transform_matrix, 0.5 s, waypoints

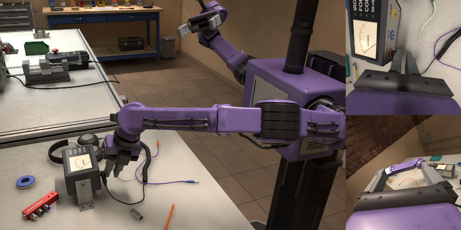R 373 -61 448, 61 79 -7, 74 -60 -32, 94. L 663 85 80, 31 -24 -92, -95 -9 -30, 15. Base. Camera 693 800 610, -25 -86 -45, -96 27 2
right matrix: 0.296 0.736 0.608 0.373 -0.143 -0.595 0.791 -0.061 0.944 -0.321 -0.071 0.448; gripper: 0.094
left matrix: 0.011 -0.950 0.311 0.663 -0.965 -0.091 -0.245 0.085 0.261 -0.298 -0.918 0.080; gripper: 0.015
base: 0.000 0.000 0.000

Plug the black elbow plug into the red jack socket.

right matrix: 0.301 0.735 0.608 0.378 -0.143 -0.595 0.791 -0.062 0.943 -0.325 -0.074 0.447
left matrix: 0.004 -0.941 0.339 0.635 -0.965 -0.092 -0.245 0.086 0.262 -0.326 -0.908 0.094; gripper: 0.039
base: 0.001 0.000 -0.001
